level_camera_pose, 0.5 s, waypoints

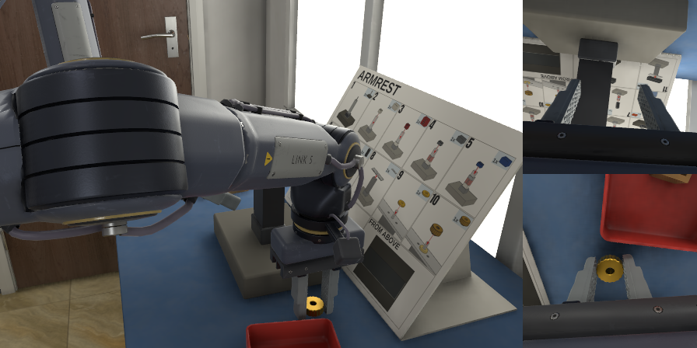R 72 439 525, 0 100 0, -94 0 -33, 29. L -56 348 688, 81 54 22, -28 4 96, 66. Base. Camera 467, 0 42 91, 100 0 0
R518610381500600500406500467029 L486587422581554522472504596066 B500500500

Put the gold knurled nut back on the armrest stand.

R518578382500600500440500420000 L469583471557580481480536591076
